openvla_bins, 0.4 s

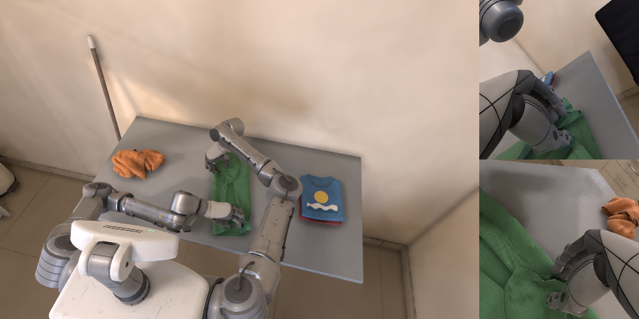R -85 39 1308, 20 56 80, -94 33 1, 30, tips 15 28 134, 25 74 135, 6 74 135, -12 75 132. L -25 256 1145, 38 57 73, -92 23 31, 24, tips 15 -31 135, 25 -70 135, 6 -71 135, -11 -71 131. Base. Camera 1104, 1 -62 -79

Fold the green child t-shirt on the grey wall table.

119 123 118 125 128 153 105 127 124 128 128 132 128 128 133 128 128 132 128 114 122 123 128 115 138 91 127 133 127 128 123 128 128 123 128 128 124 128 128 128 128
